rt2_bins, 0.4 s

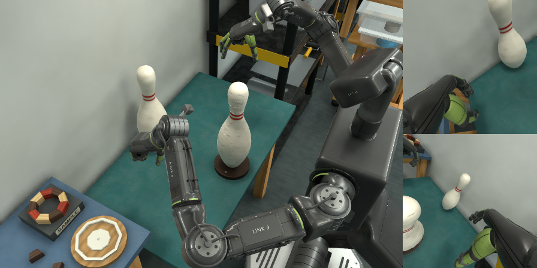R 453 -184 393, -1 0 -100, 97 24 -1, 92, tips 15 -7 125, 24 100 126, 6 100 125, -10 40 66, -22 39 59. L 546 240 263, -1 1 -100, -100 1 1, 34, tips 15 -22 124, 23 -71 125, 7 -72 125, -10 -40 66, -22 -39 60. Base. Camera 78 777 1128, 32 -59 -74, -88 -47 -1

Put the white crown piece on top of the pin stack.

0 147 85 97 128 128 104 10 128 128 128 128 128 128 128 128 128 128 128 128 128 128 128 128 128 128 128 128 128 163 128 128 128 128 128 128 128 128 128 128 128 128 128 128 128 128 128 128
